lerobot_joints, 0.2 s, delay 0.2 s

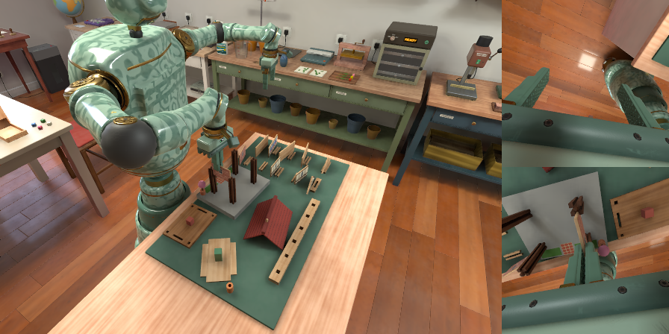R joints 107 42 -106 130 120 -94 135, 351 -151 161, 0 0 -100, -35 -94 0, 3. L joints 48 85 -37 110 128 -118 58, 381 465 189, 0 0 -100, -9 -100 0, 99. Torso joints 354. Base. Camera 619 -767 710, -19 74 -64, 97 26 1
{"right_j1.pos": 107.4, "right_j2.pos": 42.3, "right_j3.pos": -105.6, "right_j4.pos": 130.0, "right_j5.pos": 119.7, "right_j6.pos": -94.2, "right_j7.pos": 134.9, "right_grip.pos": 3, "left_j1.pos": 48.2, "left_j2.pos": 85.1, "left_j3.pos": -36.9, "left_j4.pos": 110.2, "left_j5.pos": 128.3, "left_j6.pos": -118.3, "left_j7.pos": 57.8, "left_grip.pos": 90, "t1.pos": 354.5, "forward.pos": 0.0, "left.pos": 0.0, "turn_left.pos": 0.0}

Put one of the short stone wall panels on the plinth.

{"right_j1.pos": 100.3, "right_j2.pos": 41.5, "right_j3.pos": -108.2, "right_j4.pos": 128.6, "right_j5.pos": 109.7, "right_j6.pos": -90.9, "right_j7.pos": 135.2, "right_grip.pos": 0, "left_j1.pos": 51.3, "left_j2.pos": 72.9, "left_j3.pos": -39.5, "left_j4.pos": 116.4, "left_j5.pos": 127.6, "left_j6.pos": -127.1, "left_j7.pos": 50.2, "left_grip.pos": 22, "t1.pos": 354.4, "forward.pos": 0.1, "left.pos": 0.0, "turn_left.pos": 0.0}
